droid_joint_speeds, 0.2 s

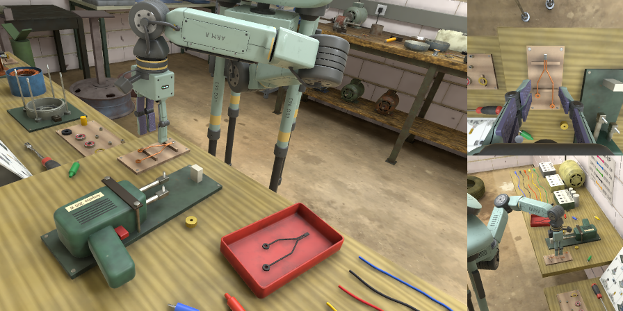R joints -46 111 72 117 63 95 -52, 603 -120 972, 0 0 -100, 39 92 0, 48. Torso joints 610. Camera 1180 226 1336, -82 -21 -53, -31 95 11

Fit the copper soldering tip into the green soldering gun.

[0.00, -0.04, 0.07, 0.05, 0.06, -0.05, -0.02, 0.60, -0.002]
